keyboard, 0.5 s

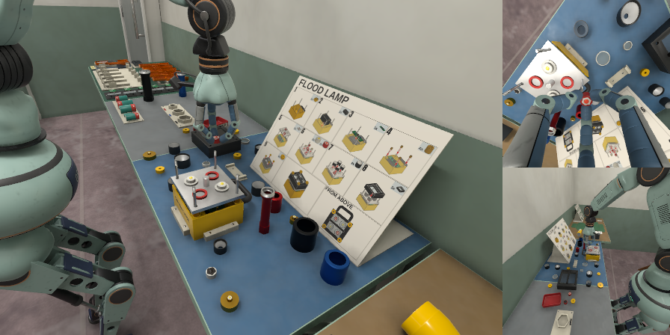R -68 291 590, 1 100 1, 68 -1 73, 15, tips 0 -15 146, 13 7 147, -14 8 146. Base. Camera 459, 3 53 84, 100 -5 0

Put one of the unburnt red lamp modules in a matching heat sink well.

> a21 f31 s106 q3 x15
